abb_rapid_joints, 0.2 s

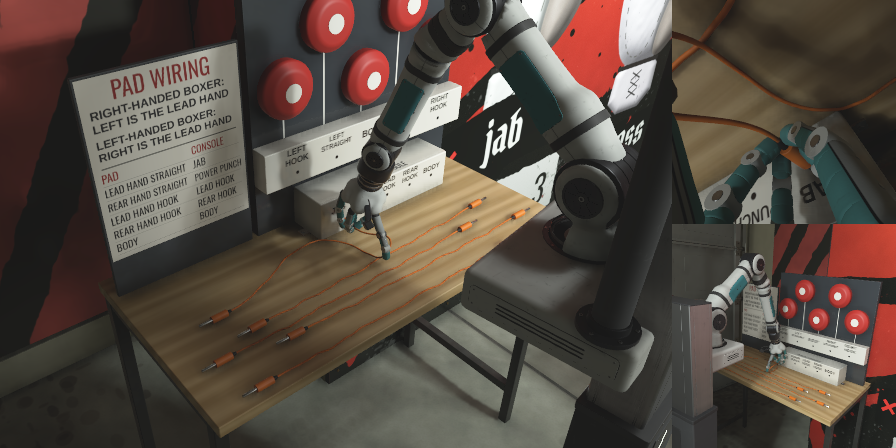R joints 3 42 113 -21 5 25, 613 -33 54, 34 -5 -94, 93 -12 34, 90, tips 0 -119 127, 9 -4 148, 14 16 152, -13 15 151, -9 -4 148. Torso joints 761. Base. Camera -245 955 942, 56 -61 -56, -73 -68 1
MoveAbsJ [2.7,42.3,113.3,-20.8,5.0,25.1], vmax, fine, tool0;
g_MoveTo 90.2;
Set_thumb [0.0,-118.7,127.0];
Set_index [9.1,-4.2,148.4];
Set_middle [13.8,15.7,151.7];
Set_ring [-13.4,14.7,151.3];
Set_little [-9.1,-4.2,148.2];
Set_torso [761.2];
Set_base [0.0,0.0,0.0];

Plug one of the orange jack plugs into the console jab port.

MoveAbsJ [2.8,43.2,111.2,-15.7,6.0,19.7], vmax, fine, tool0;
g_MoveTo 72.7;
Set_thumb [0.0,-118.7,126.9];
Set_index [6.1,-1.2,145.4];
Set_middle [4.8,12.7,148.7];
Set_ring [-4.8,10.9,148.3];
Set_little [-5.3,-1.2,145.2];
Set_base [0.1,0.0,0.0];
